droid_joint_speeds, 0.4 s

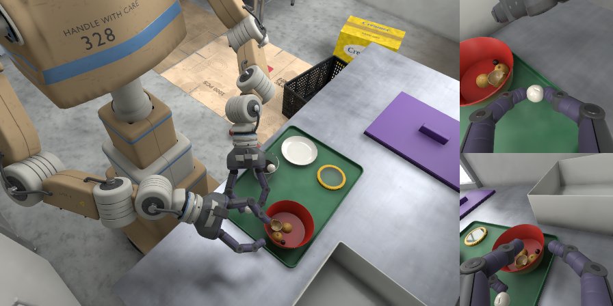R joints 35 15 -30 81 -28 -30 145, 610 -94 109, 75 51 -43, 41 -86 -30, 30, tips 0 -24 146, 0 23 147. L joints 47 5 -56 72 -32 -38 143, 538 -47 49, 54 -52 -66, -70 -72 0, 17, tips 0 16 146, 0 -18 146. Torso joints 593. Base. Camera 713 -317 734, -38 43 -82, 75 67 1

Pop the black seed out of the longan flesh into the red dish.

[-0.09, 0.00, -0.01, 0.08, 0.12, 0.03, -0.05, 0.76, 0.000, 0.000, 0.000, 0.000, 0.000, 0.000, 0.29, 0.14, -0.24, 0.15, -0.08, 0.03, -0.33, 0.99, 0.000, 0.000, 0.000, 0.000, 0.000, 0.001, 0.000, 0.000, 0.000, 0.000]
